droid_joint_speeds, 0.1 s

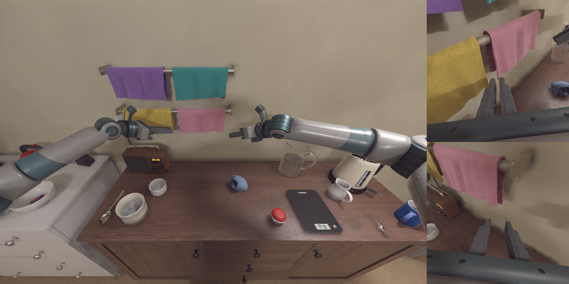R joints 89 45 -91 108 54 -41 53, 756 -107 417, 67 49 -55, 51 -85 -14, 32. L joints 67 55 -62 100 82 -36 -4, 773 227 434, 67 -61 -42, -68 -74 0, 9. Torso joints 753. Base. Head 0 35. Camera 144 1 803, 82 0 -58, 0 -100 0

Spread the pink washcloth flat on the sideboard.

[0.00, 0.04, -0.11, -0.17, 0.07, 0.62, -0.69, 0.75, 0.00, 0.00, 0.00, 0.00, 0.00, 0.00, 0.00, 0.93, 0.000, 0.000, 0.000, 0.00, 0.00, 0.00]
